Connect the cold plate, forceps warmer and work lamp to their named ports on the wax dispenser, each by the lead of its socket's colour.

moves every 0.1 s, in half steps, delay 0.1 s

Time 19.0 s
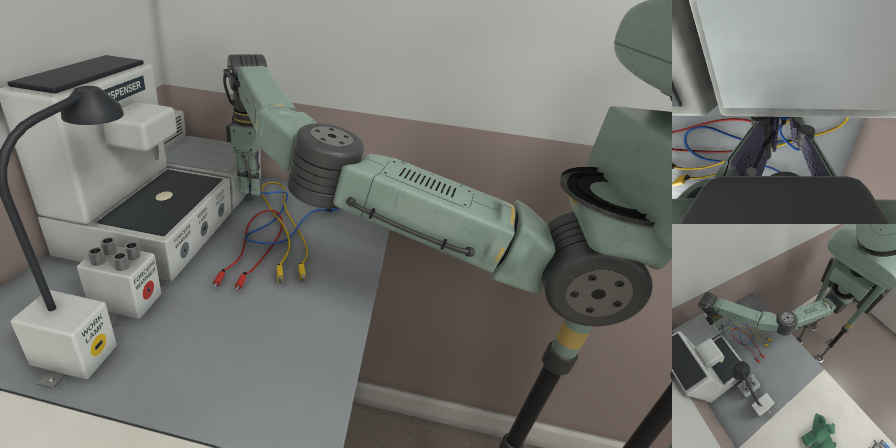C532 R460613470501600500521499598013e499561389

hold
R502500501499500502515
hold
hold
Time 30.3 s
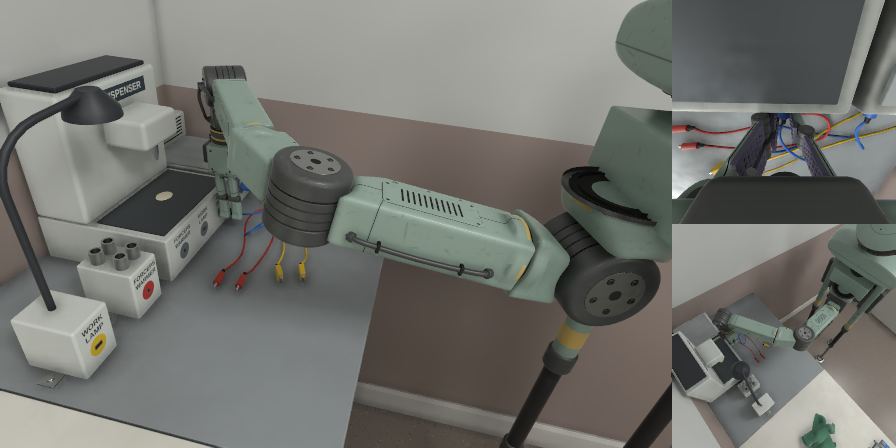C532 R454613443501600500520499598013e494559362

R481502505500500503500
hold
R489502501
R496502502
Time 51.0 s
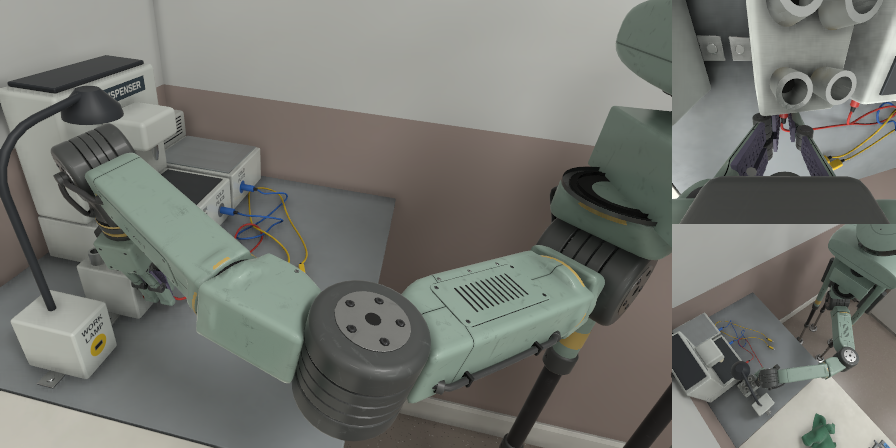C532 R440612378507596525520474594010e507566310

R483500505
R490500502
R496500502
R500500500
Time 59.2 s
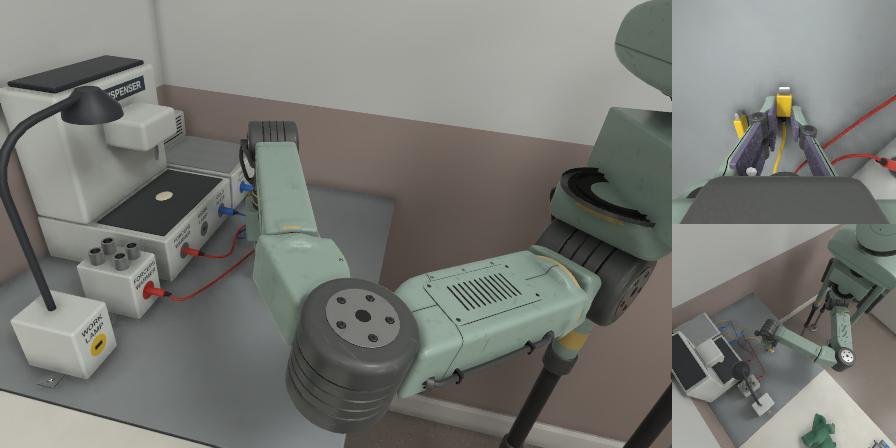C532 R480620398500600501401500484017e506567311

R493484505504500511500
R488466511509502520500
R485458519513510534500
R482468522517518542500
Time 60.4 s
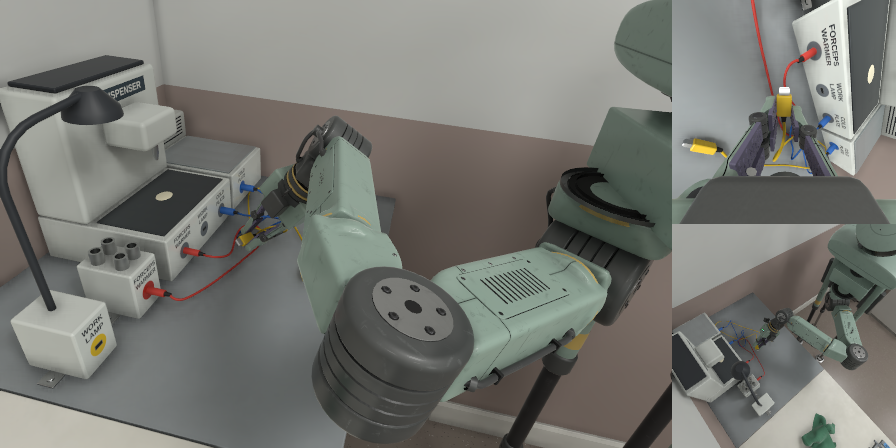C532 R470605411445580525443442558017e512558304

R480494528446578510500e487456538
R477500528444576499500e478466552
R476506527447572483500e468478567
R477512525452562471500e462492578
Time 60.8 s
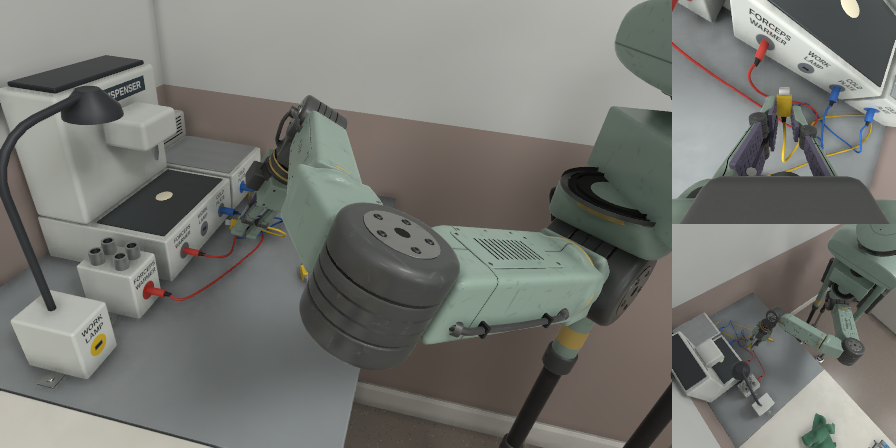C532 R466604416455587522489471595017e509549312

R479514522461548466500
R481518520469538465500
R479520516478526467500
R480522515483516470500
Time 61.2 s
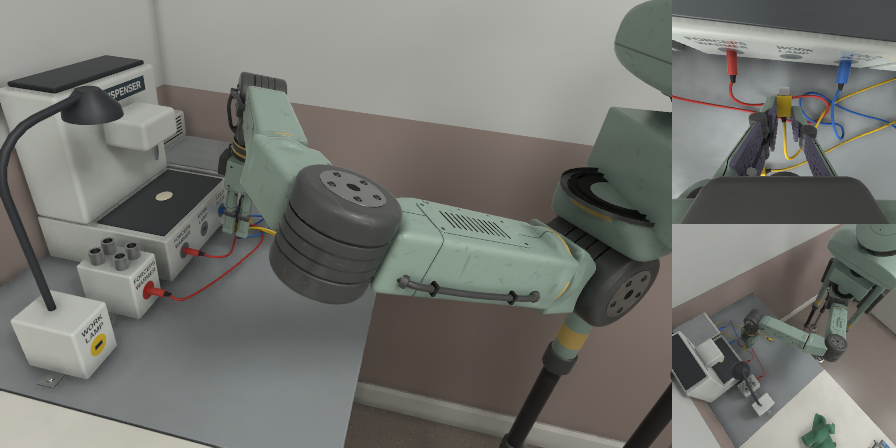C532 R461608421484598508517495598017e502549328

R477522512488508477500
R478520511491504485500
R485514506496500492500
hold
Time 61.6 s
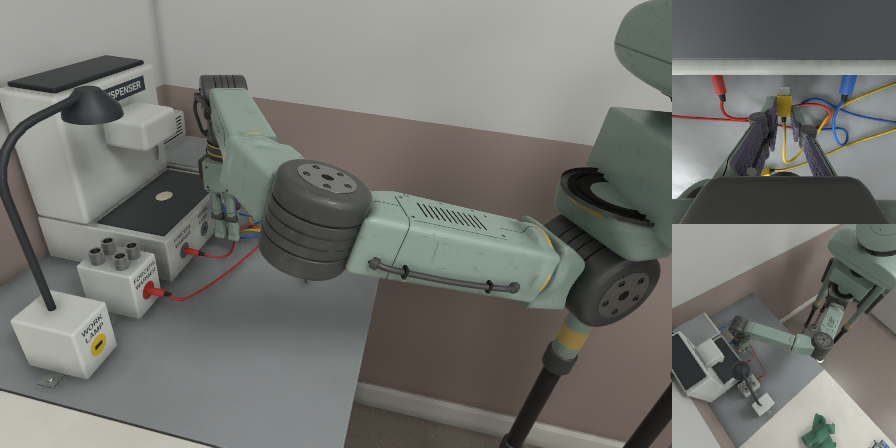C532 R457612423500600501522499597017e497554341

hold
hold
hold
R497500500
hold
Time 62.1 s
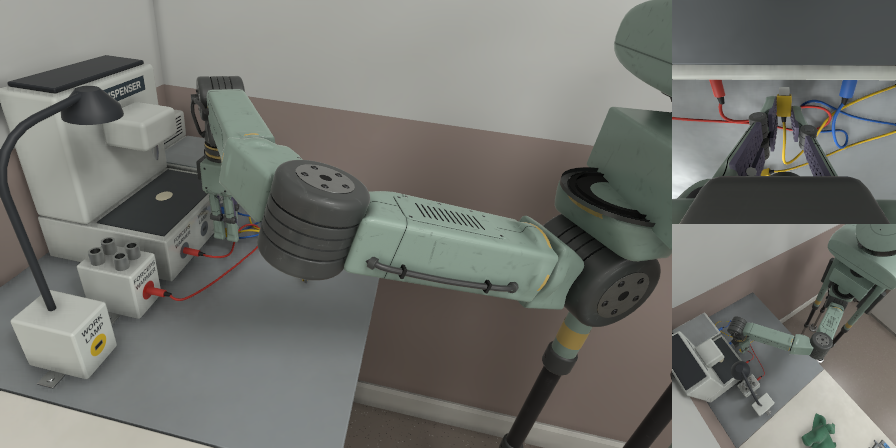C532 R457612423500600501522499598017e497554342

R497500500
hold
hold
hold
R493500502498500499500
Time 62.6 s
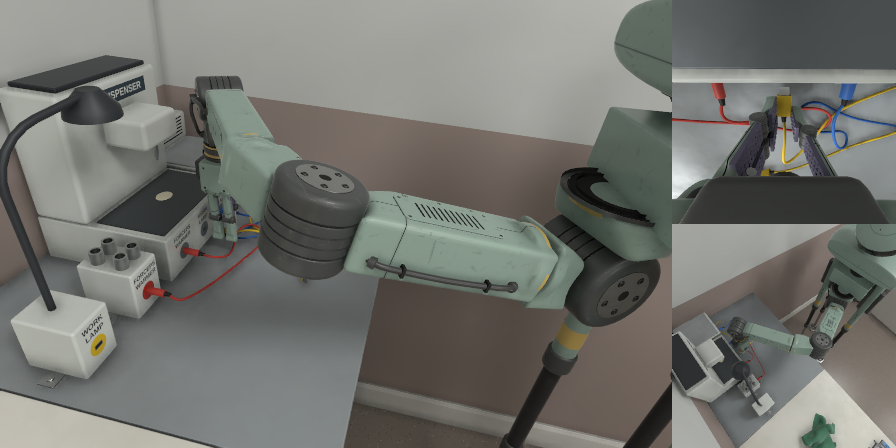C532 R456612423500600501522499598017e497554342

R487500503498498499500
R485500503
R487500503499498502500
R489500501
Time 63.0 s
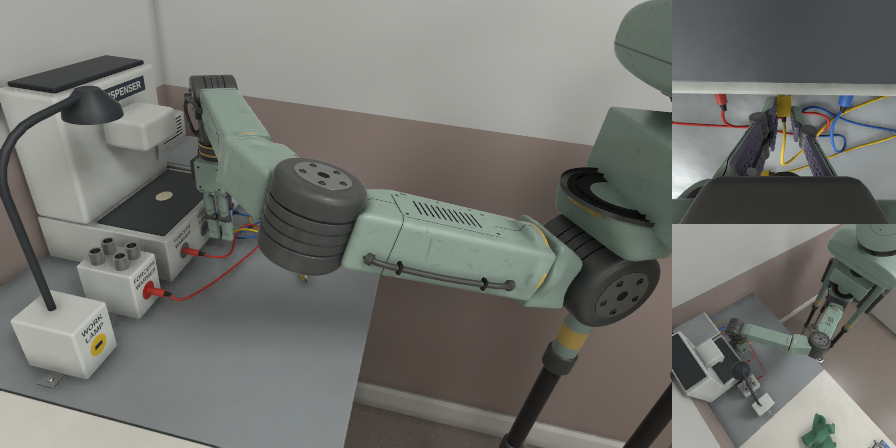C532 R454612424500600500521500598017e496555344

R490500502
R490500502
R492500504
R493500502
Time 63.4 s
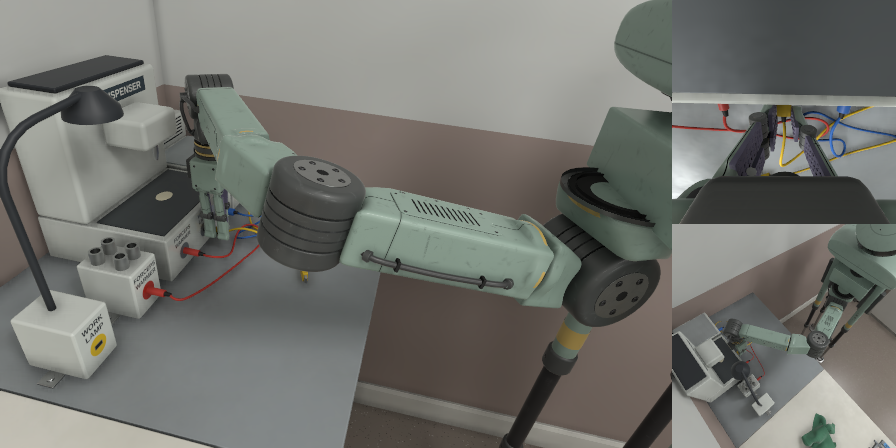C532 R452612424500600500520500598017e496555345

R493500502
R493500502
hold
hold
R489500504
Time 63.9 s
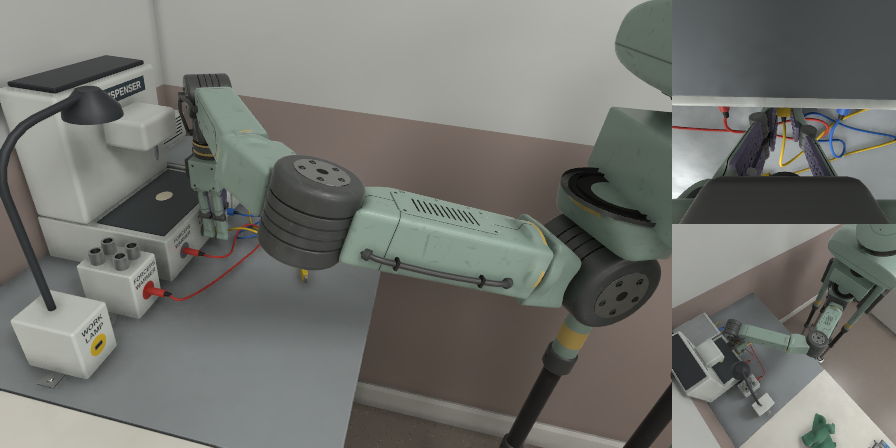C532 R451612424501600499520501598017e496555346

R483500505
R479500506
R478500505
hold
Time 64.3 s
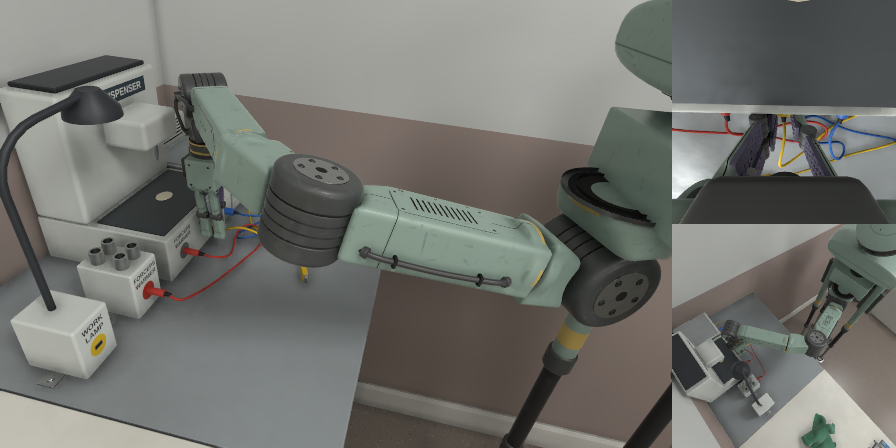C532 R450612424502600499520501598017e496555348

R483500505
R490500502
R497500500
R500500500
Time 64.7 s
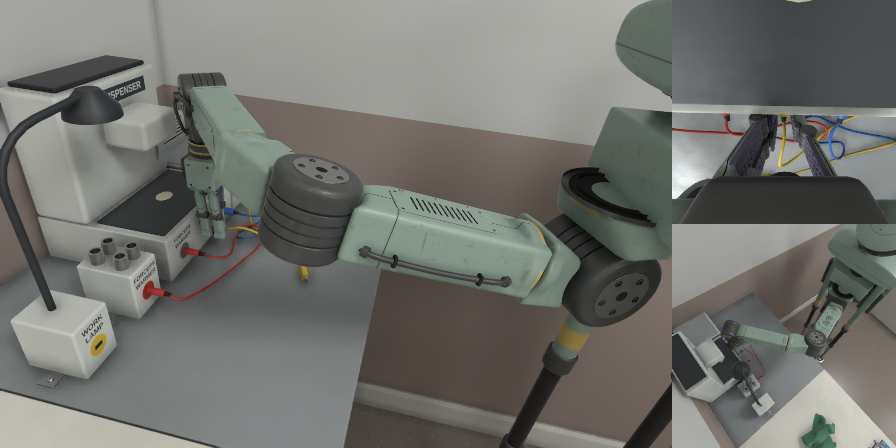C532 R450612424501600499520501598017e496555348

R503500500
hold
hold
R502500501500500500514
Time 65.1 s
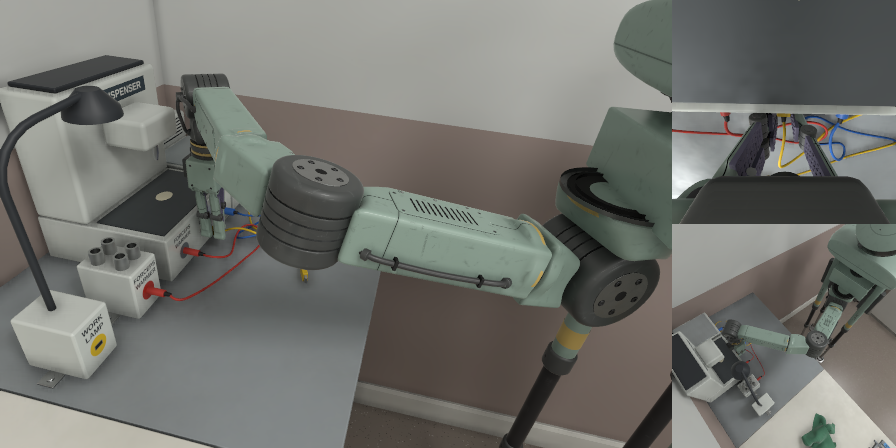C532 R450612424500600500520500598017e496555347

hold
hold
hold
hold
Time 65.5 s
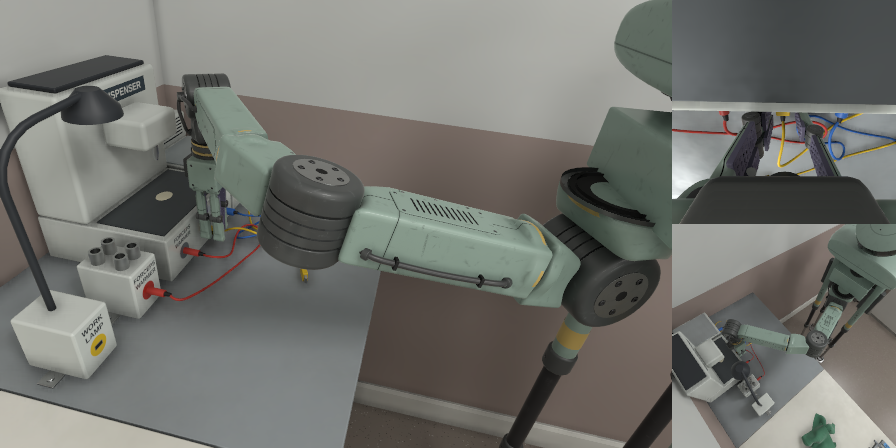C532 R450612425500600500520500598031e496555347

hold
R501496498
R512482494505500509500
R526470490510498519500
R533468488519490531500
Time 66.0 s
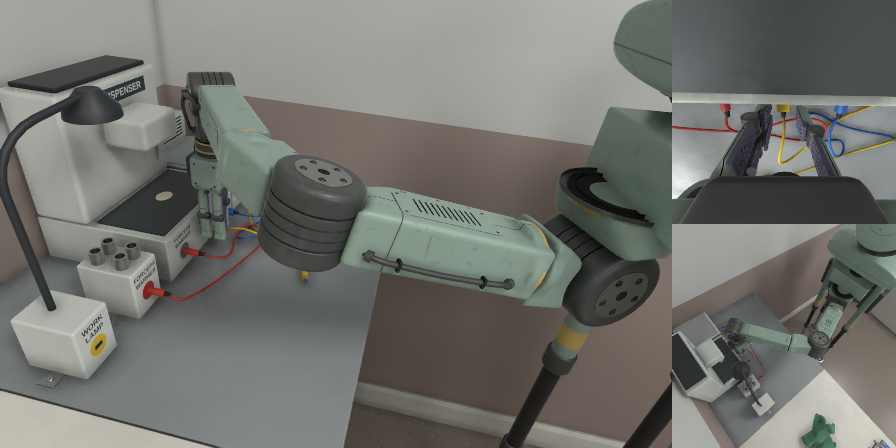C532 R452610424496600502520499598031e496554345

R536474488527480540500
R534480487533470542500
R536482488540460540500
R540486486549448532500
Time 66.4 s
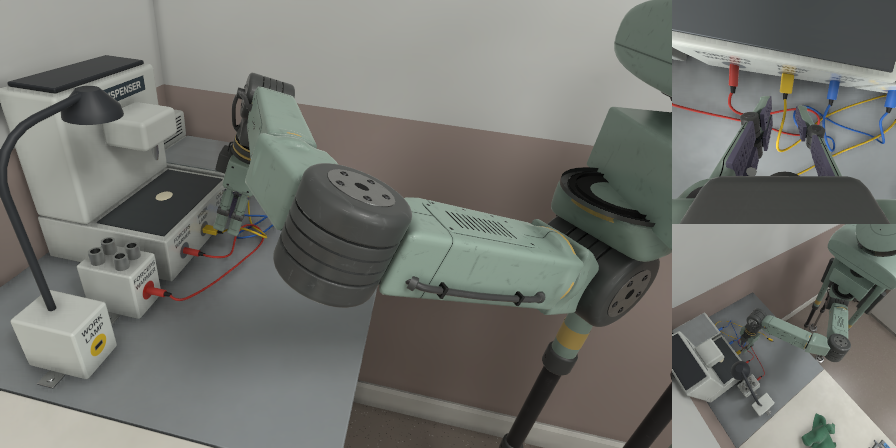C532 R459605421466593517506484599031e503548326

R545488483556440523500e535512425
R549490481560430505500e524530439
R550490479560424487500e513540459
R549494478559420476500
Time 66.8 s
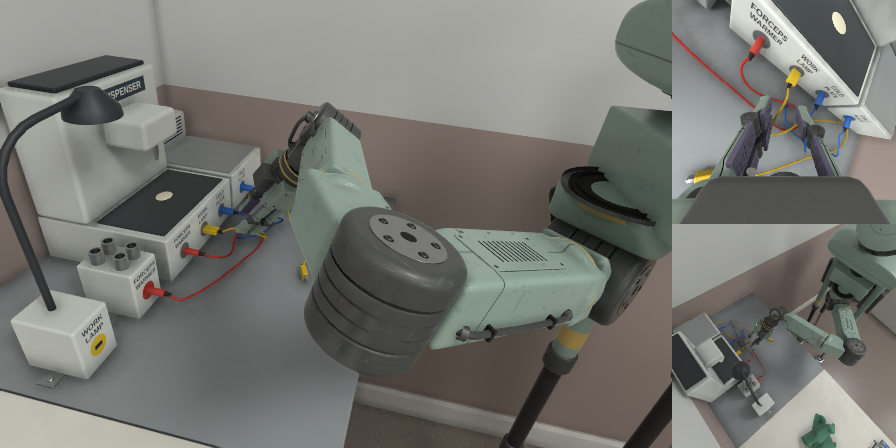C532 R468602418444578530469447579031e510549311

R546500478554420469500
R546506478544422459500
R546510478535424448500
R544514481518430443500
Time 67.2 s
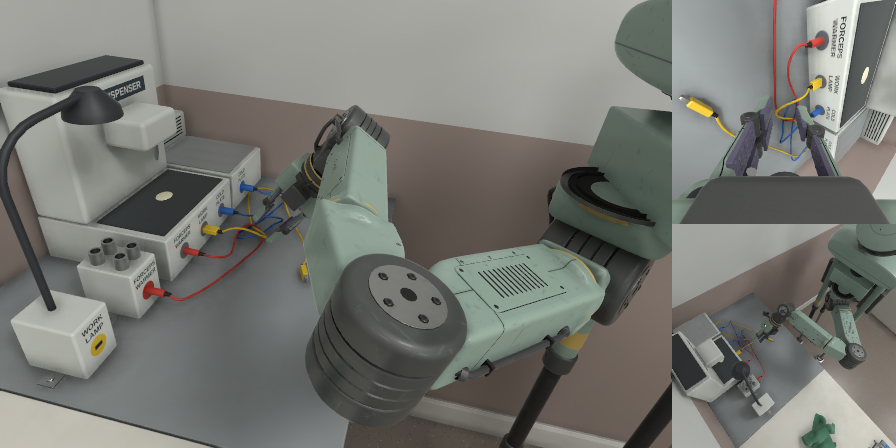C532 R478602413447581527424441528031e511557306

R541518482504438438500
R535520485493454442500
R531518487486466450500
R527516489484476459500
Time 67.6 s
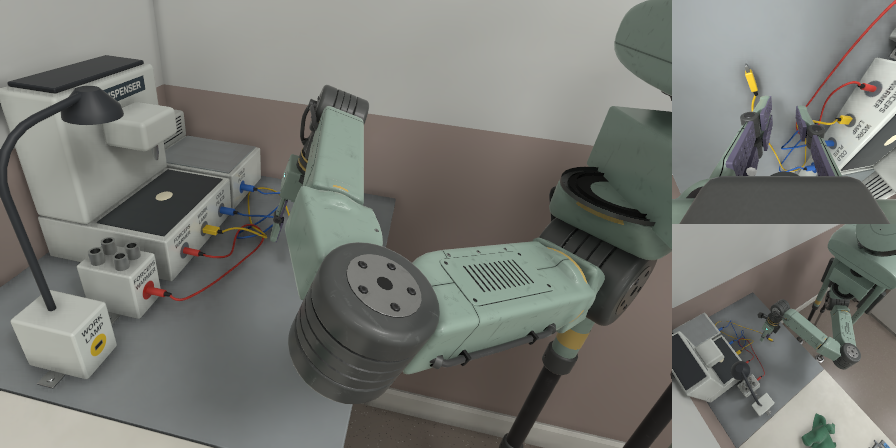C532 R486606410475596513403476490031e508558311

R523518491485484465500
R520520491486492473500
R516520493488496480500
R511514496493500489500
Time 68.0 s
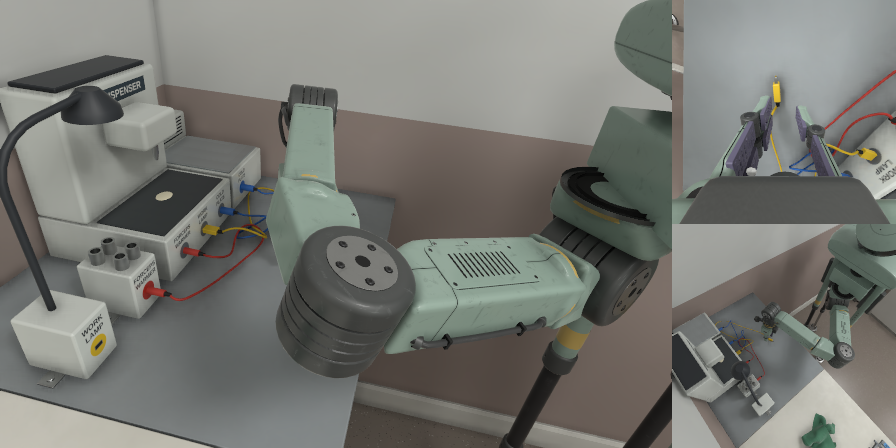C532 R491609408497600501402497482031e504558317

R504506498498500496500
hold
hold
R507508501498500519488
R513514503492498538500
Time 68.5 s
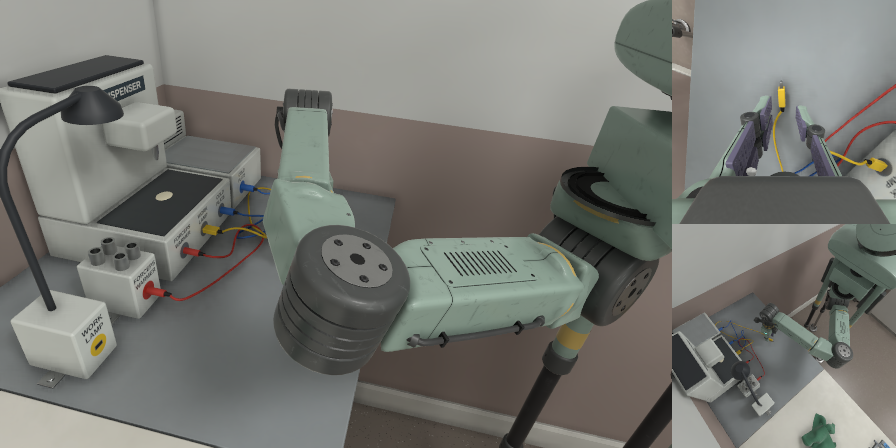C532 R492611407500600500402500481031e503559318

R519516502491496546500e500462518
R517516504492496548500
R516516503492496545500
R516516503492498545500
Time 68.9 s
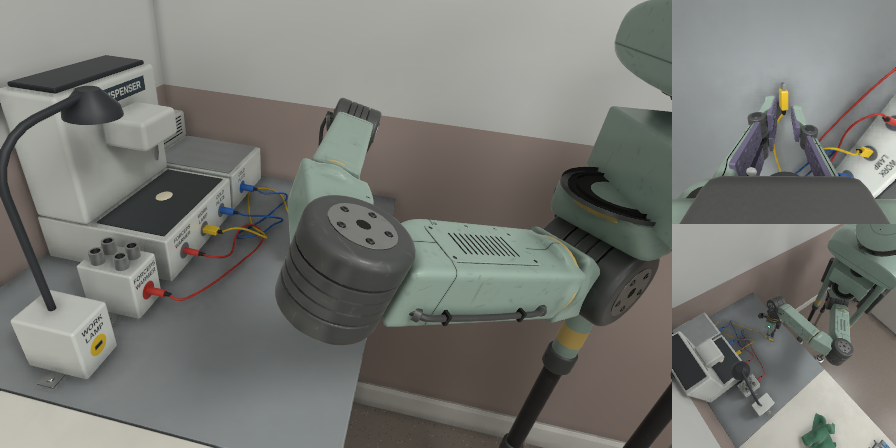C532 R495614408472596494406471480019e504552322

R510516500494498529500
R503518500
R494512498
R491504498
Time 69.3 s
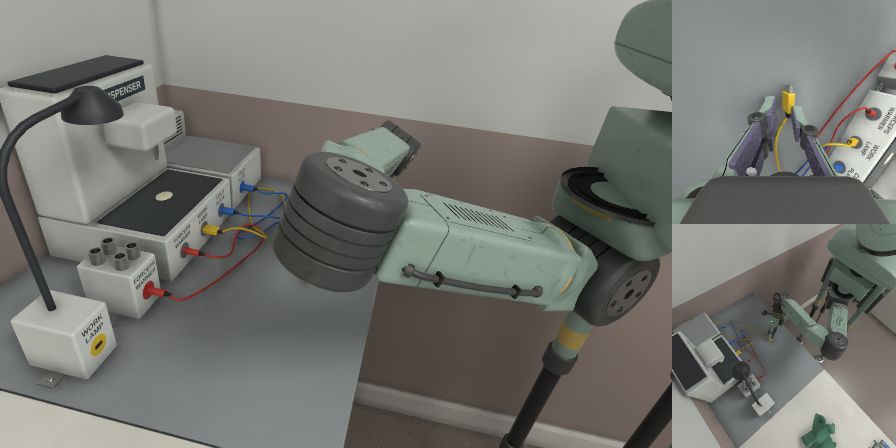C532 R497617408452587489415451480019e502547329

R490504497
R490506497
R491506498
R491508498
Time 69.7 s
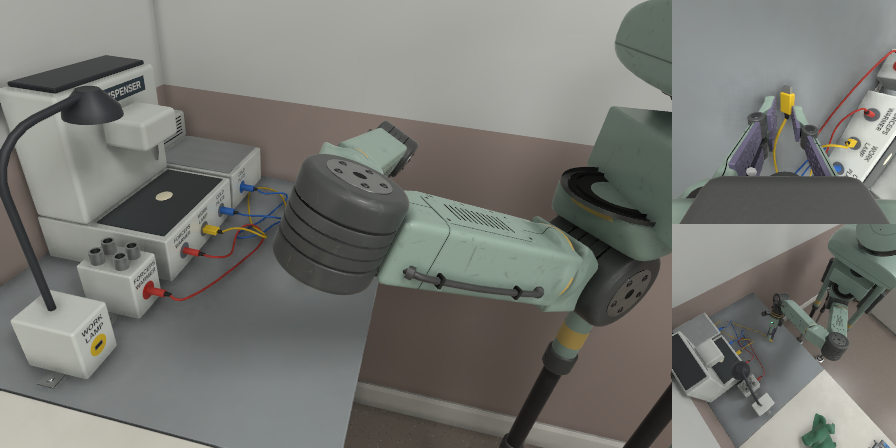C532 R496617408452587489415451480019e503547328

R494508498501500496500
R494508498501500493500
R496508499502500491500
R496508499502500488500
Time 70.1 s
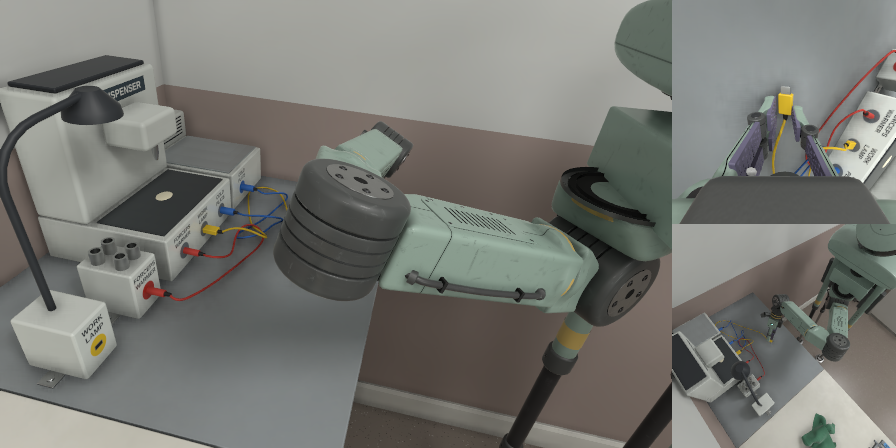C532 R494617407453588489415452480020e503547327

R494504498504500483500
R494504498505500478497
R496502499
hold
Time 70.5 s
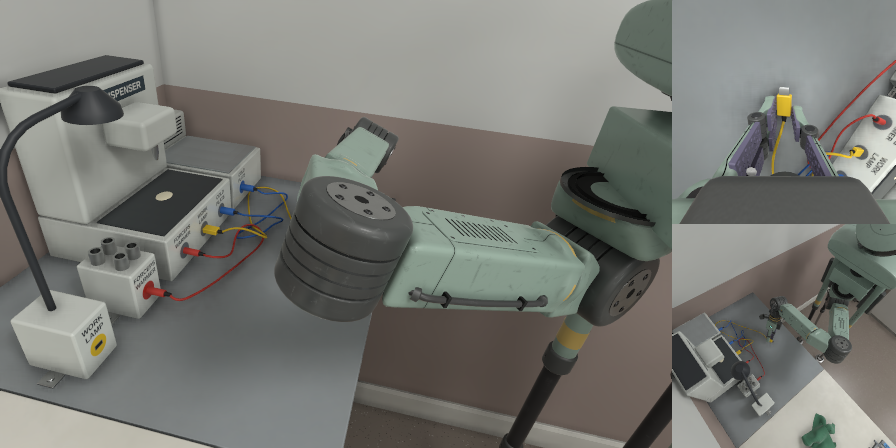C532 R493618407463592491410462479019e503550323

hold
R497502500501500496500
R493504499505500478500
R488506498509500461500
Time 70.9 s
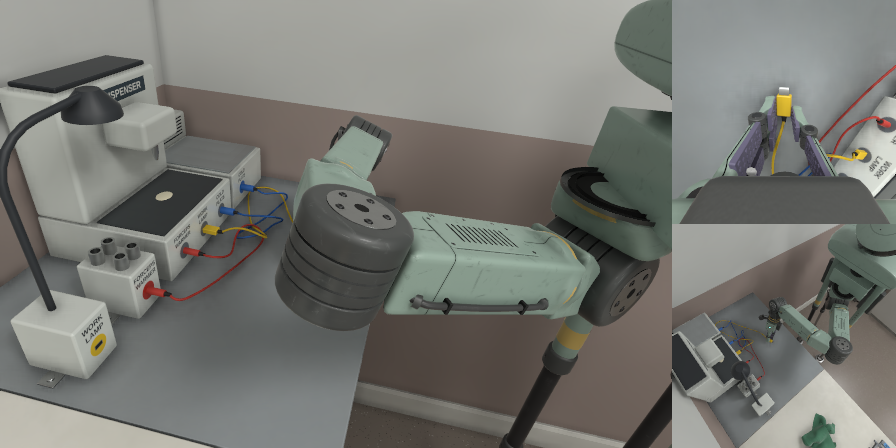C532 R493618407465594492409465479018e503551322

R485508496512500450500
R485508496512500453500
R490506497507500472500
R496506499502500488491
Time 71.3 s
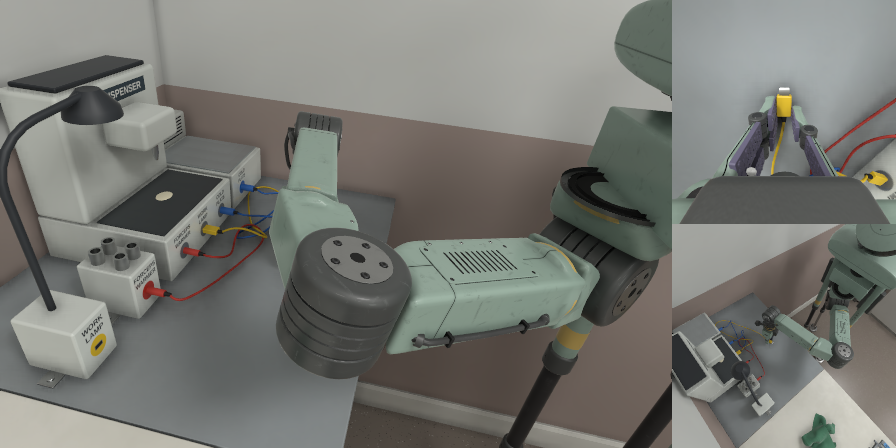C532 R490619406495600499403495477018e504560317

R499504502498502499491
R500504500500502500491
hold
hold
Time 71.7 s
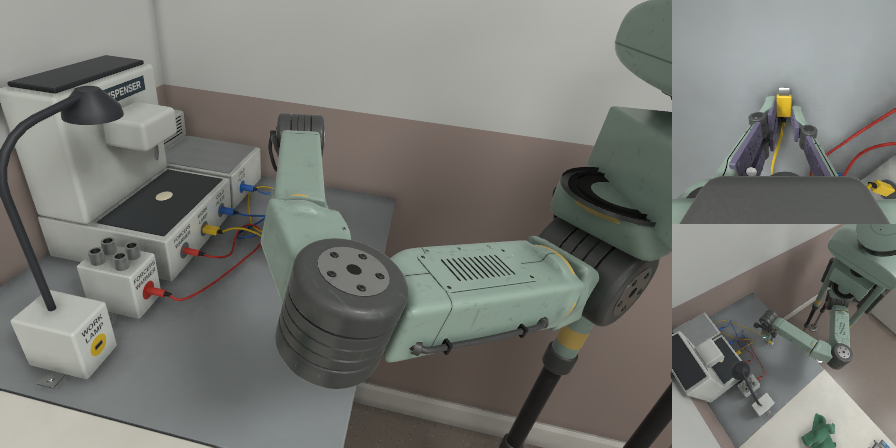C532 R490619406500600500402500478017e504561317

hold
R492484494501500511500
R484466485504502524500
R475458474505510538500
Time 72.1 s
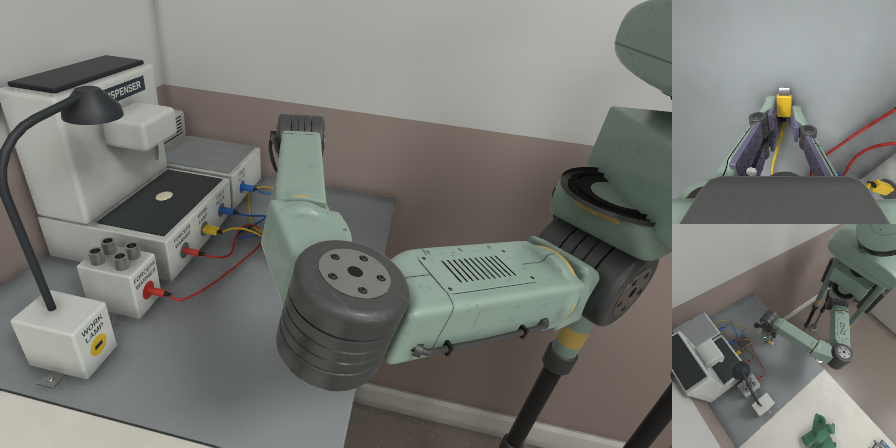C532 R489619406498600500403498478017e504561316

R469466465505520548500
R460472457500532557500e546484437
R457474452493542556500
R450476444480554556500
